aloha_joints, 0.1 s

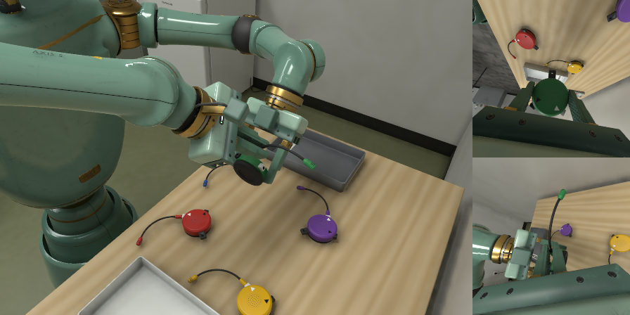R joints 137 10 -124 87 -60 26 -144, 596 82 283, 41 63 -66, 43 -77 -46, 7. L joints 93 39 -73 84 -93 89 106, 566 110 201, -1 -65 -76, 100 -1 -1, 64. Torso joints 269. Camera 817 -285 638, -44 61 -66, 81 59 0
[1.625, 0.688, -1.267, 1.474, -1.627, 1.545, 1.856, 0.58, 2.394, 0.176, -2.171, 1.517, -1.042, 0.445, -2.511, 0.06, 0.269]

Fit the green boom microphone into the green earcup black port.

[1.627, 0.679, -1.270, 1.434, -1.603, 1.589, 1.948, 0.49, 2.428, 0.166, -2.211, 1.571, -1.080, 0.339, -2.454, 0.00, 0.269]
